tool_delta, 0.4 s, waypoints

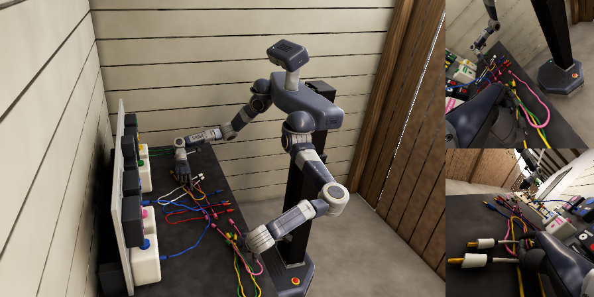R -165 1023 1338, 8 95 -30, 24 -31 -92, 0, tips 33 78 95, 28 110 121, 6 40 64, -10 38 59, -22 37 54. L 129 931 799, 1 100 -1, 17 -1 -99, 13, tips 17 -27 106, 17 -67 107, 6 -43 74, -10 -40 66, -21 -39 59. Base. Camera 1014, 1 51 86, 100 -2 0

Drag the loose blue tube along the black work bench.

R500499500501500501500t501500500i501500500m500500500l500500500 L497496497500501500502t500501500i500499501m500500500r500500501l500500501 B501500500
